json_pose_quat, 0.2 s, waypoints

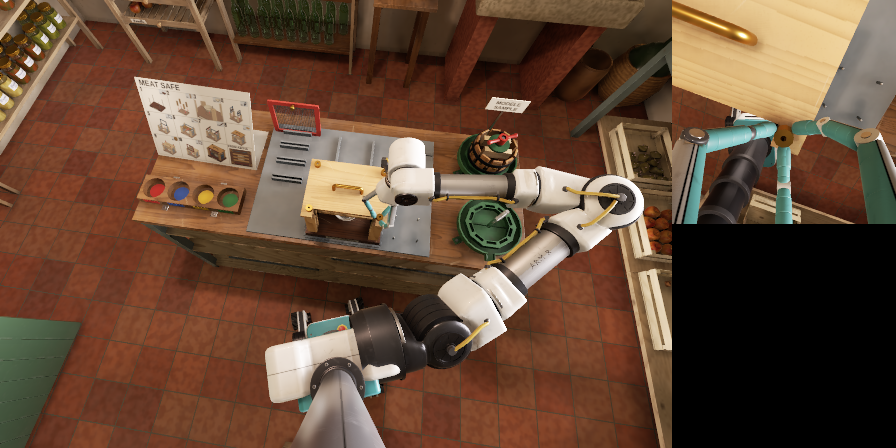R 368 -222 215, -4 9 -100, -51 -86 -5, 20, tips 0 -16 199, 14 8 199, -14 8 199. Base. Camera 50 -21 1078, 35 -7 -93, -21 -98 0
{"arm": {"position": [0.368, -0.222, 0.215], "rotation": [0.036, -0.964, 0.262, 0.030], "gripper": 0.020, "thumb": [0.000, -0.016, 0.199], "index": [0.014, 0.008, 0.199], "middle": [-0.014, 0.008, 0.199]}, "base": [0.000, 0.000, 0.000]}

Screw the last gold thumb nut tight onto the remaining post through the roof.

{"arm": {"rotation": [0.030, -0.891, 0.452, 0.038], "gripper": 0.003, "thumb": [0.000, -0.011, 0.197], "index": [0.006, 0.004, 0.196], "middle": [-0.007, 0.004, 0.197]}}
